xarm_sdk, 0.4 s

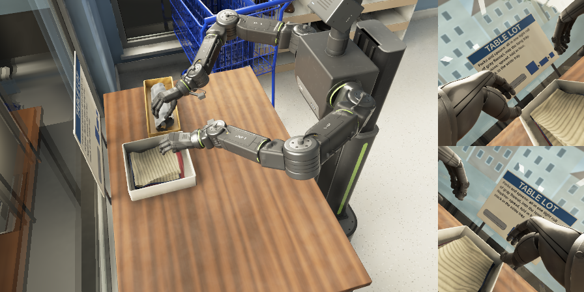R 665 -90 1000, 48 24 -84, 83 19 53, 25, tips 13 21 104, 17 58 105, 4 58 105, -11 59 103, -23 60 92. L 662 82 1000, 49 -24 -84, -83 19 -53, 26, tips 12 -20 104, 17 -59 105, 4 -58 105, -11 -59 102, -23 -60 92. Base. Camera 670 928 1906, -14 -66 -74, -97 24 -3
right.set_servo_cartesian([664.5, -90.0, 1000.2, 147.9, -6.1, 106.8])
right.set_gripper_position(265)
right.move_thumb(12.8, 20.6, 104.4)
right.move_index(17.4, 58.5, 105.3)
right.move_middle(3.6, 58.3, 105.4)
right.move_ring(-10.8, 58.7, 102.6)
right.move_little(-23.3, 60.3, 91.7)
left.set_servo_cartesian([662.2, 82.1, 1000.4, -147.7, -6.0, -106.5])
left.set_gripper_position(271)
left.move_thumb(12.3, -20.1, 104.1)
left.move_index(17.4, -58.6, 105.3)
left.move_middle(3.7, -58.2, 105.2)
left.move_ring(-10.9, -58.6, 101.8)
left.move_little(-22.7, -60.5, 91.9)
base.move(0.0, 0.0, 0.0)

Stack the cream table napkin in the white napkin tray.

right.set_servo_cartesian([634.4, -104.6, 1007.2, 149.7, -5.9, 107.1])
right.set_gripper_position(743)
right.move_thumb(12.7, -4.5, 104.5)
right.move_index(17.4, 82.4, 105.4)
right.move_middle(3.5, 83.4, 105.5)
right.move_ring(-10.8, 81.2, 102.6)
right.move_little(-23.5, 83.1, 88.1)
left.set_servo_cartesian([632.1, 97.0, 1006.8, -149.8, -6.2, -106.9])
left.set_gripper_position(756)
left.move_thumb(12.3, 5.0, 104.3)
left.move_index(17.4, -83.3, 105.5)
left.move_middle(3.7, -83.9, 105.4)
left.move_ring(-10.9, -84.2, 102.1)
left.move_little(-22.9, -81.5, 89.3)
base.move(0.1, -0.1, 0.0)
